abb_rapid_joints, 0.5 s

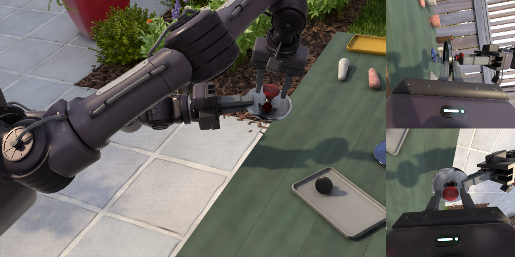R joints 123 43 -136 61 -70 45 94, 605 -379 984, 11 28 -95, -27 93 25, 46. L joints 49 -8 -68 59 -1 3 -62, 589 -329 949, 46 -89 2, -21 -9 97, 8. Torso joints 654. Camera -381 -838 1662, 67 47 -57, 49 -86 -13
T_ROB_R: MoveAbsJ [123.3,42.9,-135.8,61.3,-69.8,45.3,93.8], vmax, fine, tool0;
T_ROB_R: g_MoveTo 46.0;
T_ROB_L: MoveAbsJ [48.8,-8.5,-67.6,59.4,-1.0,3.2,-62.5], vmax, fine, tool0;
T_ROB_L: g_MoveTo 7.6;
Set_torso [654.4];

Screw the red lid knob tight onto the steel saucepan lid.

T_ROB_R: MoveAbsJ [123.2,42.7,-135.7,61.0,-70.1,45.4,31.6], vmax, fine, tool0;
T_ROB_L: MoveAbsJ [48.8,-8.5,-67.6,59.5,-1.0,3.2,-62.5], vmax, fine, tool0;
T_ROB_L: g_MoveTo 0.0;
